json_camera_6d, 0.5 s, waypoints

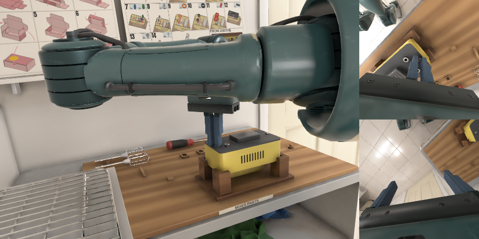R 481 -215 579, 9 97 25, -98 4 18, 110. L 84 50 584, 8 97 25, -84 -7 54, 7. Base. Camera 1213, -9 -97 -25
{"right": {"position": [0.481, -0.215, 0.579], "rotation": [-0.162, 0.258, -0.952, -0.983, 0.041, 0.179], "gripper": 0.110}, "left": {"position": [0.084, 0.050, 0.584], "rotation": [-0.538, 0.248, -0.806, -0.840, -0.070, 0.539], "gripper": 0.007}, "base": [0.000, 0.000, 0.000]}

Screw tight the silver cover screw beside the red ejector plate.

{"right": {"position": [0.481, -0.215, 0.579], "rotation": [-0.162, 0.258, -0.952, -0.983, 0.041, 0.179], "gripper": 0.110}, "left": {"position": [0.084, 0.050, 0.584], "rotation": [-0.538, 0.248, -0.805, -0.839, -0.070, 0.539], "gripper": 0.023}, "base": [0.000, 0.000, 0.000]}
